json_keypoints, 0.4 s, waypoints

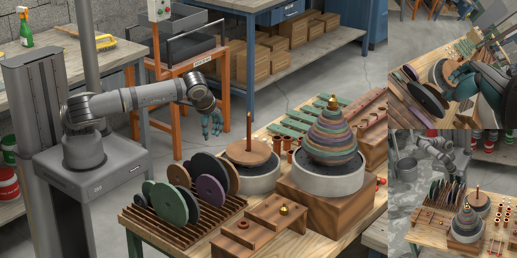R 426 222 223, 1 -10 -99, -12 99 -11, 30, tips 13 18 105, 18 61 105, 3 61 105. Base. Camera 1501 -949 1089, -62 63 -47, 73 68 -4
{"arm": {"points": [424.4, 234.9, 342.7, 428.8, 197.4, 226.1, 422.8, 247.2, 220.7], "thumb": [12.5, 18.0, 104.8], "index": [17.6, 61.1, 105.0], "middle": [3.1, 60.9, 105.1]}, "base": [0.0, 0.0, 0.000]}

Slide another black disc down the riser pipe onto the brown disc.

{"arm": {"points": [437.9, 195.9, 313.8, 437.0, 171.2, 193.7, 436.9, 221.9, 194.0], "thumb": [12.6, 18.0, 104.8], "index": [17.4, 61.3, 105.1], "middle": [3.0, 60.8, 104.5]}, "base": [0.1, -0.1, 0.000]}
